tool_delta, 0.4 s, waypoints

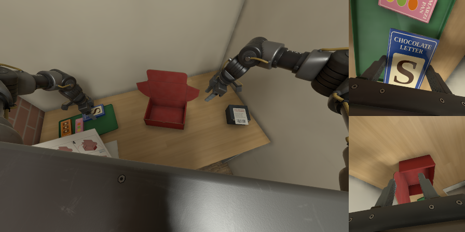R 178 554 445, -37 93 5, -14 0 -99, 50. L -518 715 435, 0 100 0, -41 0 91, 85. Base. Head 8 60. Camera 1564, 0 87 50, 100 0 0

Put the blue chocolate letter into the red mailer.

R500500500 L462487465501499507498 B500500500
